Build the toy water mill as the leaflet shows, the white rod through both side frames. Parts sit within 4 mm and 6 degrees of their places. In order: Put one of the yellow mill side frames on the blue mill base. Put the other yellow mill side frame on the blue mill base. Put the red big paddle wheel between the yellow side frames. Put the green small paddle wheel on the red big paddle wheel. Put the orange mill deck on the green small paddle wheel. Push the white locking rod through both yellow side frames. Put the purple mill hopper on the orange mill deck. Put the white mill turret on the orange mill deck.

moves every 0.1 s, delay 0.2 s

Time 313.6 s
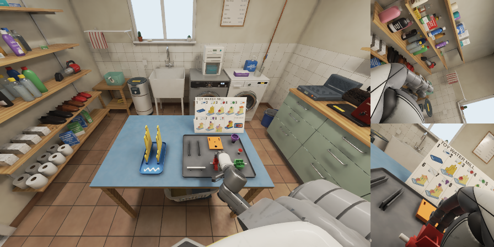C541 R552671356500592538500462592054t512510634i525580635m506579635r489581631e597638238 L372527293534484593589474463104t509510633i525388635m506387635r489387631e385495161 E474541

R501490500t503536493r500495499
R499480499t503537493i499482496r500495499
R491472499t503537492
R481468499t503537492
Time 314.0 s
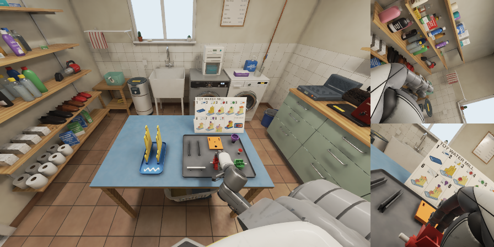C541 R552668356500592538500462592051t512511634i525578635m506578636r489580631e598638239 L372527293534484593589474463104t509510633i525388635m506387635r489387631e385495161 E474541

R466473498t503537492e483512520
R453482498t503537492e469517521
R446488498t503537492e459519520
R445489498t503537493
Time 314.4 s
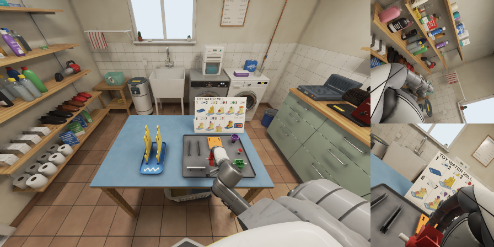C541 R541657355500592539500461592051t512511634i525578635m507579636r489580631e595640244 L372527293534484593589474463104t509510633i525388635m506387635r489387631e385495161 E474541

R445490497t503537493e455515520
R445490497t503537493e465510530
R445490498t503537492e473506539
R446491498t503537493e477502548
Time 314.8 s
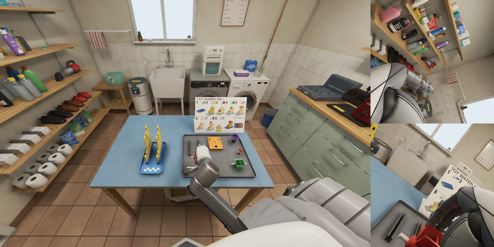C541 R517653355501592539500461592051t512511634i525578635m507578636r489580631e577647253 L372527293534484593589474463104t509510633i525388635m506387635r489387631e386495161 E474541

R446491498t503537493e473500548
R445490498t503537493e470497549
R445490498t503537493e466493549
R446490498t503537493e459493537
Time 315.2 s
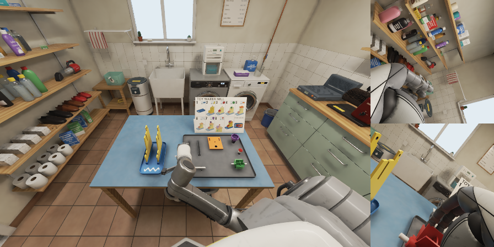C541 R494649354501592539500461592051t512511634i525578635m507578636r489580631e565649270 L373527293534484593589474463104t509510633i525388635m506387635r489387631e386495161 E474541

R446490498t503537493e451494522
R445490498t503537493r500495499e448493513
R445494501t503537493e449490511
R447500505t503537493e453488511
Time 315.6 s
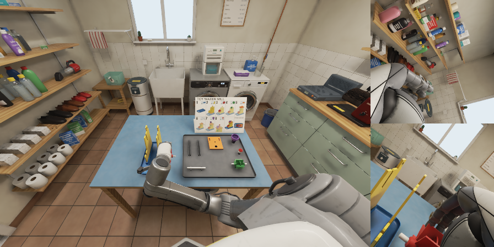C541 R470645353501592539500461592051t512511634i525578635m507578636r489580631e548646286 L373527293534484593589474463104t509510633i525388635m506387635r489387631e386495161 E474541

R454507514t503537493e462488512
R463512521t503537493e471488514
R480513522t503537493e486491512
R495511519t503537493
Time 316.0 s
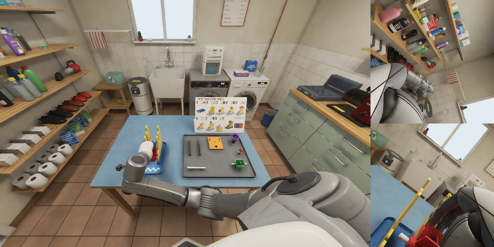C541 R449647357501592538500462592051t512511634i525578635m507578636r489580631e529642291 L373527293534484593589474463104t509510633i525388635m506387635r489387631e387495161 E474541

R503507512t503537493
Rt502537493
Rt502537493
Rt502537493
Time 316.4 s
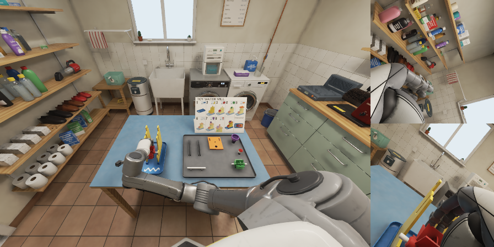C541 R445651364501592538500462592051t512511634i525578635m507578636r489580631e525639294 L373527293534484593589474463104t509510633i525388635m506387635r489387631e387495160 E474541

Rt502537493
R501499500t502537493
Rt502537493m499487496
R502499500t502537493
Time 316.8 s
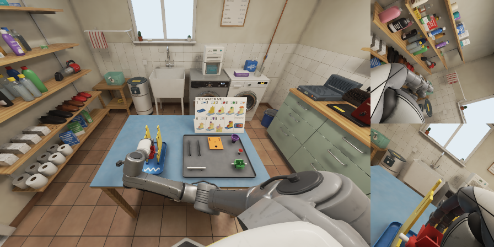C541 R445651364500592538500462592051t512511634i525578635m507578636r489580631e525639294 L373527293534484593589474463104t509510633i525388635m506387635r489387631e387495161 E474541

R502499500t502537493
Rt502537493m500487496
Rt502537493
Rt502537493
R501502502500499499500t502537493e501498507
R501507506500497498500t502537493e506495517
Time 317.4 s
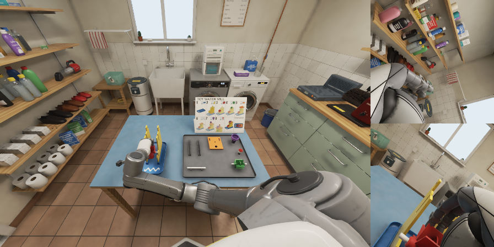C541 R445651364500592538500462592051t512511634i525578635m506578635r489580631e525639294 L373527293534484593589474463104t509510633i525388635m506387635r489387631e386495161 E474541

R501512508500497497500t502537493e507495518
R502513506500498498500t502537493e504497510
R501513502500499499500t502537493
R501512500t502537493
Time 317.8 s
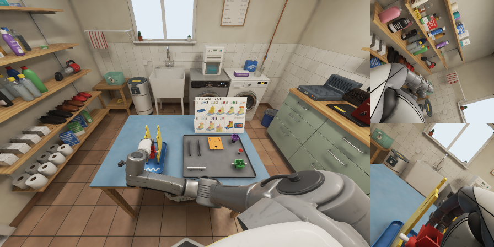C541 R445654366502592539496462592051t512511634i525578635m506578635r489580631e528638299 L373527293534484593589474463104t509510633i525388635m506387635r489387631e387495161 E474541

R501513499t502537493
R502514499t502537493
R502513500t502537493
R502511500t502537493
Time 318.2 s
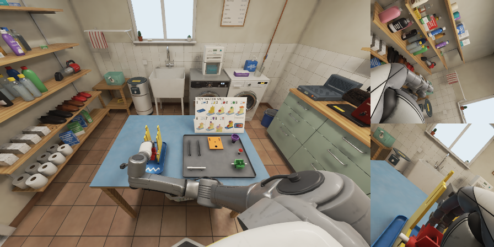C541 R445661367503592539495462592051t512511634i525578635m506578635r489580631e528638299 L373527293534484593589474463104t509510633i525388635m506387635r489387631e387495161 E474541

R501506499t502537493
R501502499t502537493
Rt502537493
Rt502537493
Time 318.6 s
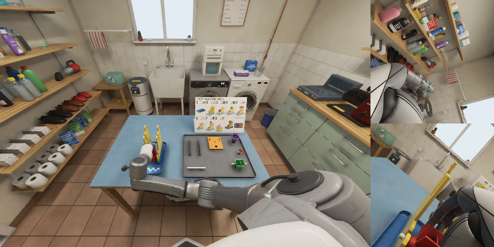C541 R445665367503592539495462592051t512511634i525578635m506578635r489580631e529639298 L373527293534484593589474463104t509510633i525388635m506387635r489387631e386495160 E474541

Rt502537493
Rt501519498i499491498m500493498r500497499
Rt500499500i500499500m500499500r500499500
Ri500501500m500501500r500501500
hold
Rt500501500i500501500m500501500r500502500
Rt500501500i500501500m500501500r500502500
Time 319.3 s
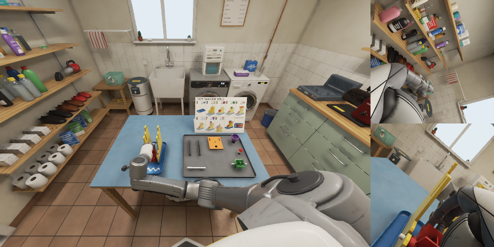C541 R445665367503592539495462592055t512508634i525579635m506579635r489581631e529639298 L373527293534484593589474463104t509510633i525388635m506387635r489387631e386495161 E474541

Rt499497500i500505500m500506500r500505500
Rt499495500i500512500m500513500r500509500
Rt499497500i500511500r500509500
Rt500501500m500506500
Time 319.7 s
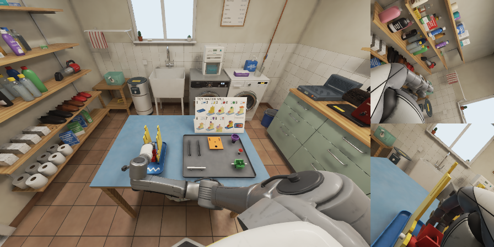C541 R445665367503592539495462592061t511507634i525584635m506584636r489585631e529639298 L373527293534484593589474463104t509510633i525388635m506387635r489387631e386495161 E474541

Rt501503500i500501500
Rt501504500
Rt501504500
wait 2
R501491496
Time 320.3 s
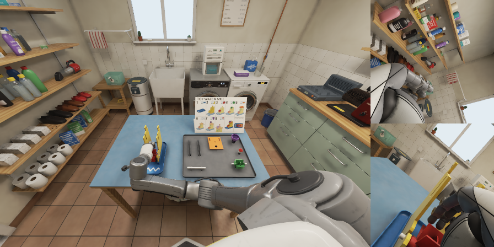C541 R445665367503592539495462592068t512508634i525592635m506593636r489593631e529639298 L373527293534484593589474463104t509510633i525388635m506387635r489387631e387495161 E474541

R501481493
R502473489
R502469487e496498501
R505467485e497498502
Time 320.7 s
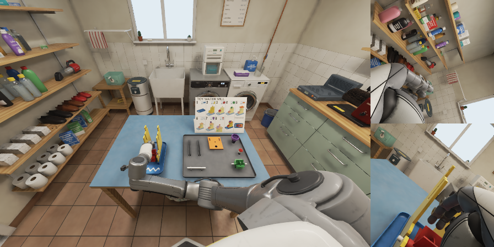C541 R445661366502592539495462592067t512510634i525592635m506593636r489593631e529639298 L373527293534484593589474463104t509510633i525388635m506387635r489387631e386495160 E474541

R511468485
R526477488
R542488491500501500500
R552498494e542511493
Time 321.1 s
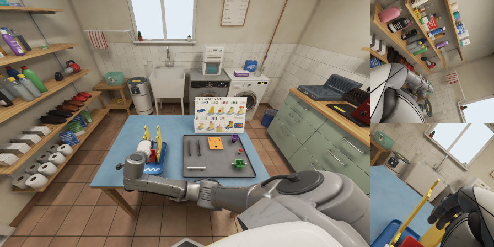C541 R446650361502592539495461592066t512510634i525592635m506593636r489593631e529639297 L373527293534484593589474463104t509510633i525388635m506387635r489387631e386495161 E474541

R556504496e548509492
R556506497500501500500e550507490
R556507497e551505488
R556507497500501500500e552503487
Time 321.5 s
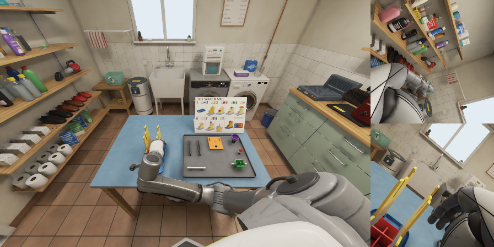C541 R466646357502592539496461592066t512510634i525592635m506593636r489593631e545643294 L373527293534484593589474463104t509510633i525388635m506387635r489387631e386495161 E474541

R555507497e552500485
R555506497e552497484
R556506497500501500500e554493483
R556507497500501501500e554489481
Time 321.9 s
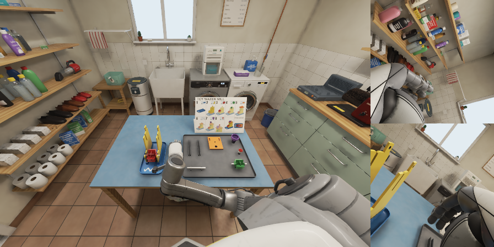C541 R486649356501592539497461592066t512510634i525592635m506593636r489593631e568645288 L373527293534484593589474463104t509510633i525388635m506387635r489387631e386495161 E474541

R555507497e554486480
R555507497e553482479
R555506497e552477478
R556506497e552473476
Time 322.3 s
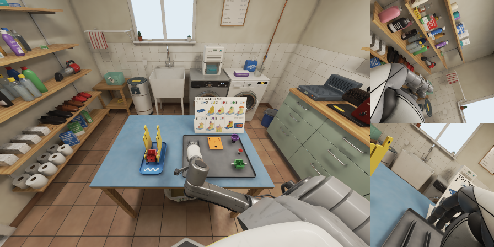C541 R512652355501592538498462592066t512510634i525592635m506593636r489593631e591640280 L373527293534484593589474463104t509510633i525388635m506387635r489387631e386495161 E474541

R555506496500501500500e549470475
R555507497e546467475
R555506497e544463474
R555507497500501501500e540462473
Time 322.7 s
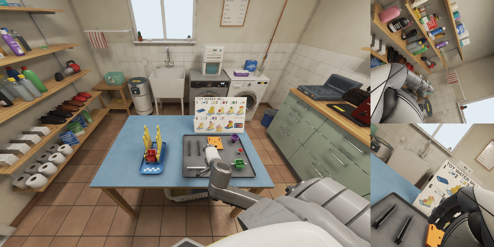C541 R535655354501592538498462592066t512510634i525592635m506593636r489593631e613629270 L373527293534484593589474463104t509510633i525388635m506387635r489387631e385495161 E474541

R555506496e535461473
R555506496e531462473
R555506496e525464473
R553506497501501500500e520468473
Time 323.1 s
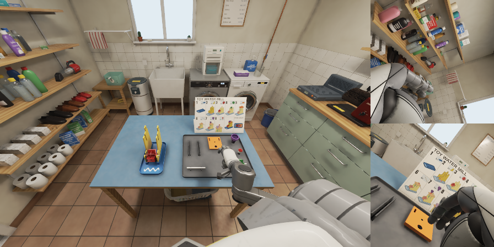C541 R558658352500593538499462593066t512510634i525592635m506593636r489593631e630613259 L372527293534484593589474463104t509510633i525388635m506387635r489387631e385495161 E474541

R549506497
R538505497
R526503498
R513501499
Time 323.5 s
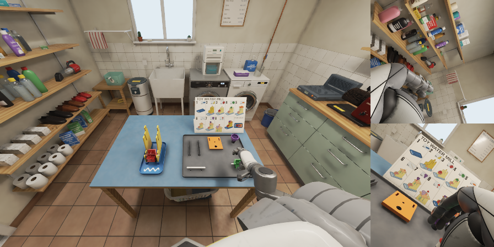C541 R580660351500592538500462592066t512510634i525592636m506593636r489593631e638599248 L372527293534484593589474463104t509510633i525388635m506387635r489387631e385495161 E474541

hold
hold
hold
hold
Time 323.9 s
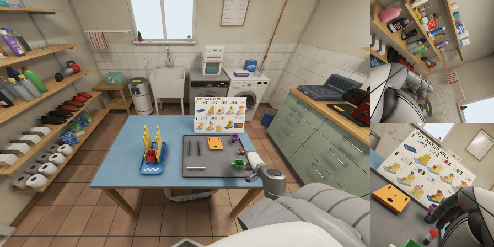C541 R587661351500592538500462592066t512510634i525592636m506593636r489593631e639596244 L372527293534484593589474463104t509510633i525388635m506387635r489387631e385495161 E474541

hold
R499500499
hold
hold
hold
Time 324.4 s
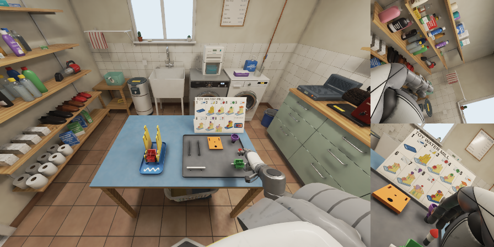C541 R586662351500592538500462592066t512510634i525592635m506593636r489593631e639597244 L372527293534484593589474463104t509510633i525388635m506387635r489387631e385495161 E474541

R501505502t500501500r500498500
R501511504500500501500t500506500i499497500m500498500
R501517506t500502500i500499500r500499500e494511504
R501519507t500503500i500499500r500499500
R500518508t500499500i500499500m500498500
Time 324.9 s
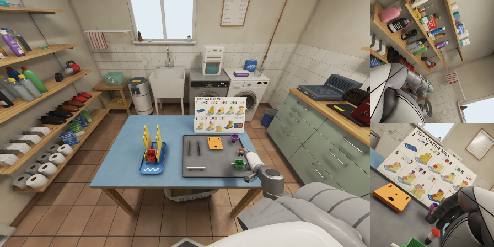C541 R586664352500592538500462592064t512511634i525591636m506592636r489591631e638599245 L372527293534484593589474463104t509510633i525388635m506387635r489387631e385495161 E474541

R500517507m500499500
R500514506
R501512504
R501506502
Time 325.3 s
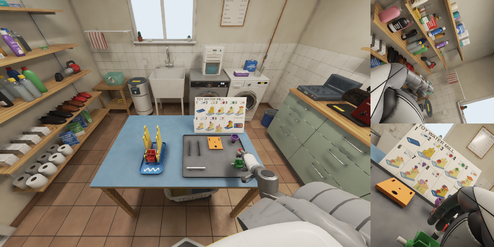C541 R586671355499592538500462592061t512513634i525590636m506590636r489591631e635605246 L372527293534484593589474463104t509510633i525388635m506387635r489387631e385495161 E474541

hold
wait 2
R500500499
Rt501504500i500497500m500496500r500497500
Rt501505500i500495500m500495500r500495500
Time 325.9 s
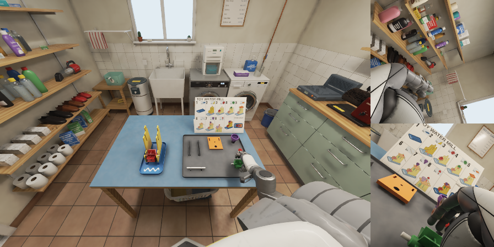C541 R587675357499592538500462592061t512512634i525590636m506590636r489590631e633608247 L372527293534484593589474463104t509510633i525388635m506387635r489387631e385495161 E474541

Ri500495500m500495500r500495500
Rt501504501i500495500m500494500r500495500
Ri500495500m500494500r500495500
Rt501504500i500495500m500494500r500495500
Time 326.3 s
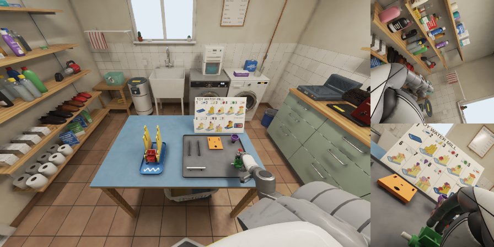C541 R586676357499592538500462592051t513517634i525584636m506585636r489585631e633608247 L372527293534484593589474463104t509510633i525388635m506387635r489387631e385495161 E474541

Rt501505500i500495500m500494500r500495500
Rt501505500i500495500m500494500r500495500
Rt500500499i500494500m500500499r500495500
Rt501508498i500496499m500498499r500499500
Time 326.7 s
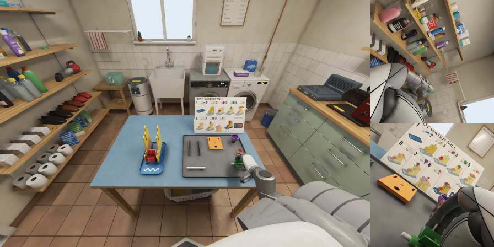C541 R586676357499592538500462592042t514520634i525579636m506578636r489579631e633608247 L372527293534484593589474463104t509510633i525388635m506387635r489387631e385495161 E474541

Rt502522495i499491498m500495498r500497499
Rt503534491i498486496m500491498r500496499
R500494499t503534490i498483495m500490497r500494499
R500485500t503533490i499482495m500488497
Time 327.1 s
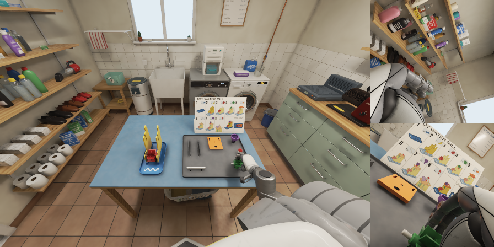C541 R587676357499592538500462592036t514523634i525576635m506576635r489578631e633608247 L372527293534484593589474463104t509510633i525388635m506387635r489387631e385495161 E474541

R496474501t503532490e513482510
R488466502t503533490r500493498e515478517
R475466503t503533489m499489496e510486523
R461471506t503534489i498485496e500501529
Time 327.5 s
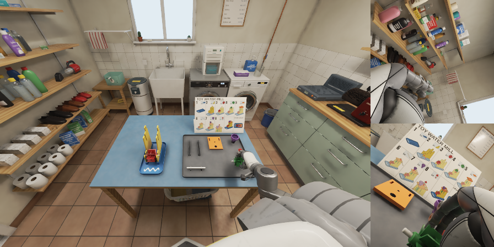C541 R585668357499592538500462592035t514524634i525574635m507575635r489578632e636604248 L372527293534484593589474463104t509510633i525388635m506387635r489387631e385495161 E474541

R452477508t503534489r500494499e492514534
R448479509t503534489e485522537
R446480509t503533489e479527538
R446480509t503533489e473529539
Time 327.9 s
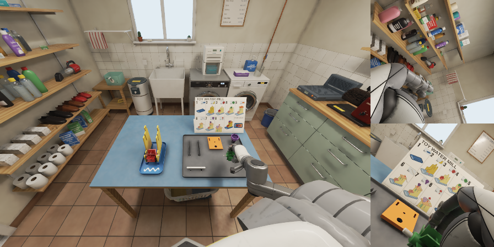C541 R569656360500592539500461592035t514524634i524574635m506575635r489578631e636603260 L372527293534484593589474463104t509510633i525388635m506387635r489387631e385495161 E474541

R447480508t502533489e468531539
R447480508t502533490e463531540
R446479508t502533490e457530540
R446479509t502533489e453528540
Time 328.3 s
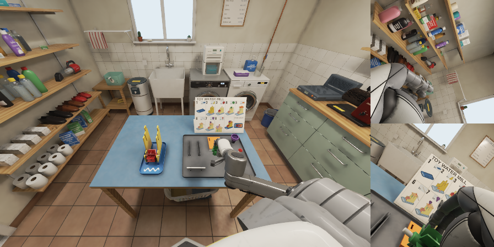C541 R546648364500592538500462592034t514524634i524574635m506575635r489578631e625615276 L372527293534484593589474463104t509510633i525388635m506387635r489387631e385495161 E474541

R447480509t502533489e449524539
R447480508t502533489e446520538
R447480508t502533490e444516537
R447480508t502533490e442511535
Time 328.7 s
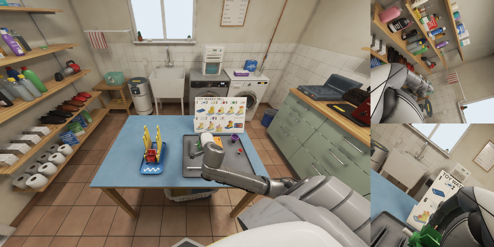C541 R523640368500592538500462592035t514524634i524574635m506575635r489578631e606627292 L373527293534484593589474463104t509510633i525388635m506387635r489387631e385495161 E474541

R447480509t502533489e442506533
R448480508t502533489e442502530
R448480508t501533489e442499527
R447481508t501533489e443495525
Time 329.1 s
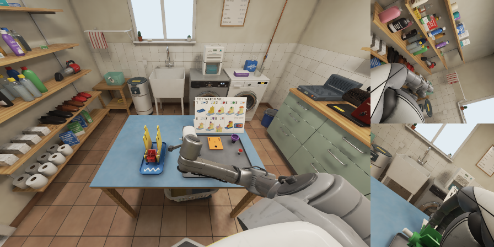C541 R500632371500592538500462592035t514524634i524574635m506575635r489578631e581632307 L373527293534484593589474463104t509510633i525388635m506387635r489387631e386495161 E474541

R447484509t501533489e445492521
R446488509t501533489e446490517
R446493509t501533489e449489513
R445497509t501533489e451488510
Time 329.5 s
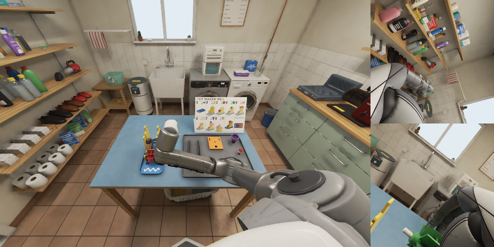C541 R480626375500592538500462592035t514524634i524574635m506575635r489578631e557630318 L373527293534484593589474463104t509510633i525388635m506387635r489387631e386495160 E474541

R447500510t501533489e454487507
R450502512t501533489e457485505
R460504514t501533489e467486504
R474506515t501533489e480490504
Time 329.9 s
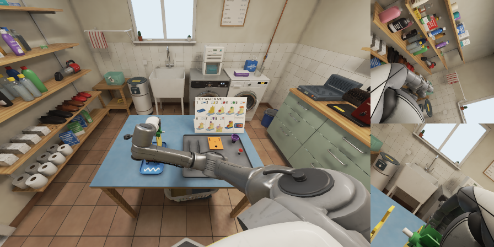C541 R454625380500592538500462592035t514524634i524574635m506575635r489578631e535625322 L373527293534484593589474463104t509510633i525388635m506387635r489387631e387495160 E474541

R489506513t501533489r500493498
R498503507t500533489
Rt500533489
Rt500533489r500494499
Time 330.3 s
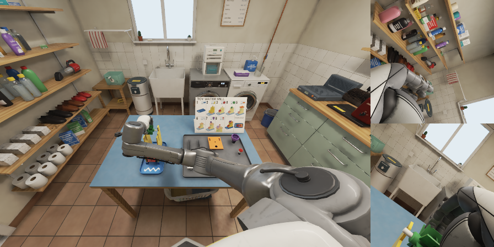C541 R444627385500592538500462592035t514524634i524574635m506575635r489578631e525620324 L373527293534484593589474463104t509510633i525388635m506387635r489387631e387495160 E474541

Rt500533489
R501499499500500501500t500533489
R501500499t500533489
R501503499500500498500t500533489
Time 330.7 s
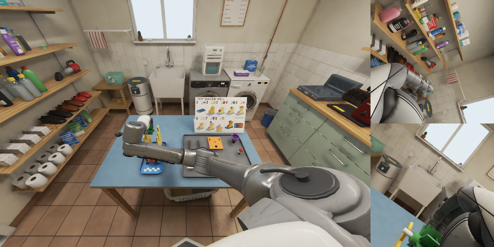C541 R444627386500592538500462592035t514524634i524574635m506575635r489578631e525620324 L373527292534484593589474463104t509510633i525388635m506387635r489387631e387495160 E474541

R502506500500500495500t500533489
R501508500500500493500t500533489i499485496
R501510499500500493500t499533489
R501511499500500495500t499533489
